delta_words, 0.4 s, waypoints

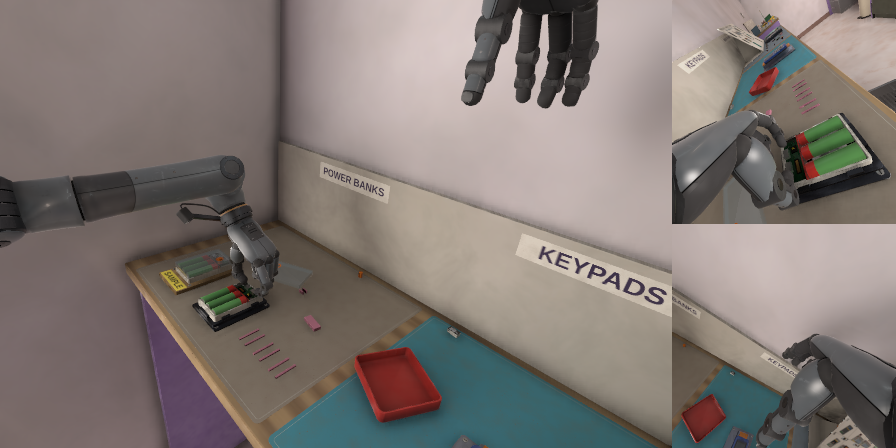R 168 16 370, 0 100 0, 79 0 62, 96, tips 17 -13 122, 29 106 124, 6 107 125, -18 107 121. L -139 434 610, -1 100 -1, -82 -1 57, 21, tips 17 -21 108, 26 -71 109, 6 -44 72, -13 -40 65. Camera 457, 3 42 91, 100 -7 0

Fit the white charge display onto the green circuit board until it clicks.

R right 0 L up 6 close 1t500499499i500500499m500500503r500500502
